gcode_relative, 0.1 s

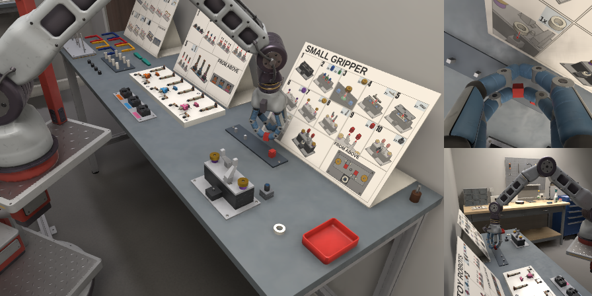R 778 412 61, 0 18 -98, 100 -3 -1, 0, tips 18 -3 146, 18 7 146, -18 14 146, -18 -14 146. Camera 1029 -471 619, -34 75 -56, 91 41 0

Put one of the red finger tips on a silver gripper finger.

G91 G1 X-0.5 Y-5.8 Z4.1 A0.0 B-0.1 C-3.5 S0.0
